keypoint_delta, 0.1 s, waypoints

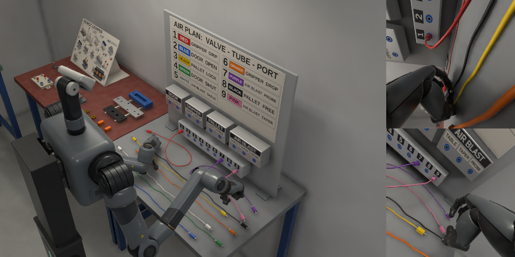R 161 1363 1192, 8 100 -2, 74 -5 67, 9, tips 17 29 108, 26 64 109, 6 44 75, -13 40 67. L -228 1481 1648, -44 71 56, -62 22 -76, 3, tips 16 -32 106, 25 -56 107, 6 -45 63, -13 -42 57. Base. Camera 1485, 0 63 77, 100 0 0

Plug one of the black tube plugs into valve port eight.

R507504492489499508485501499t500500500i500500500m500500499r500500500 L499512501497492508492494501t502497500i500502500m500500500r500501501
